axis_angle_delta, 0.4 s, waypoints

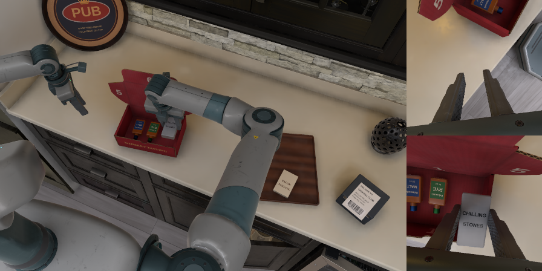R 632 21 120, 16 0 -99, 3 -100 1, 48. L 584 336 178, 9 -8 -99, -80 -60 -2, 33. Base. Camera 14 -276 1151, 50 14 -85, 26 -96 -1

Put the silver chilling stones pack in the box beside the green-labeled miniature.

right position: 1.3 2.9 -8.9; rotation: 0.05 -0.20 0.98 2.0; gripper: 4.4
left position: 0.0 -0.1 0.0
base: 0.0 0.0 0.0
